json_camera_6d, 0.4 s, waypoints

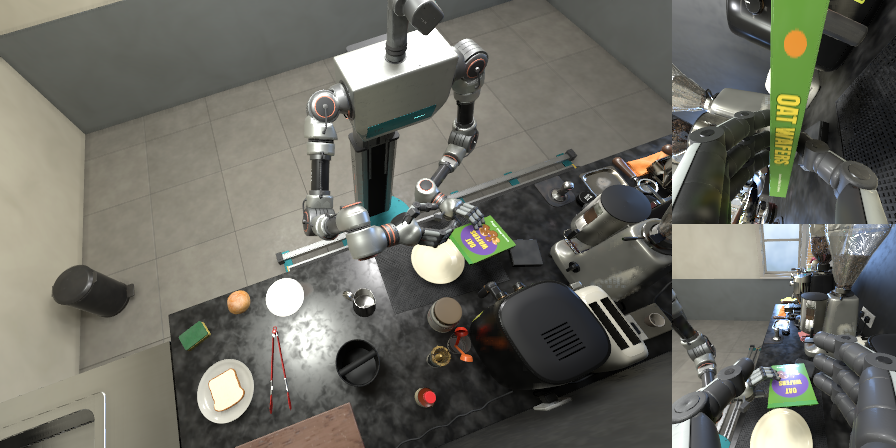R 282 -16 911, 92 -28 29, 39 77 -51, 58, tips 0 -39 145, 23 37 146, 0 37 146, -23 37 146. L 510 10 1231, 69 61 -39, -10 61 79, 17, tips 0 17 145, 23 -17 146, 0 -17 147, -23 -18 146. Base. Camera 2172, -9 -46 -88
{"right": {"position": [0.282, -0.016, 0.911], "rotation": [0.085, -0.580, -0.810, 0.394, 0.766, -0.508], "gripper": 0.058, "thumb": [0.000, -0.039, 0.145], "index": [0.023, 0.037, 0.146], "middle": [0.000, 0.037, 0.146], "ring": [-0.023, 0.037, 0.146]}, "left": {"position": [0.510, 0.010, 1.231], "rotation": [-0.717, 0.502, -0.484, -0.102, 0.610, 0.785], "gripper": 0.017, "thumb": [0.000, 0.017, 0.145], "index": [0.023, -0.017, 0.146], "middle": [0.000, -0.017, 0.147], "ring": [-0.023, -0.018, 0.146]}, "base": [0.000, 0.000, 0.000]}

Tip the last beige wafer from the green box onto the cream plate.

{"right": {"position": [0.296, 0.014, 0.963], "rotation": [0.250, -0.606, -0.755, 0.390, 0.777, -0.494], "gripper": 0.058, "thumb": [0.000, -0.039, 0.145], "index": [0.023, 0.036, 0.147], "middle": [0.000, 0.036, 0.147], "ring": [-0.023, 0.036, 0.147]}, "left": {"position": [0.497, 0.026, 1.247], "rotation": [-0.725, 0.647, -0.235, 0.169, 0.498, 0.850], "gripper": 0.002, "thumb": [0.000, 0.013, 0.143], "index": [0.023, -0.015, 0.146], "middle": [0.000, -0.014, 0.146], "ring": [-0.023, -0.016, 0.145]}, "base": [0.000, 0.000, 0.000]}
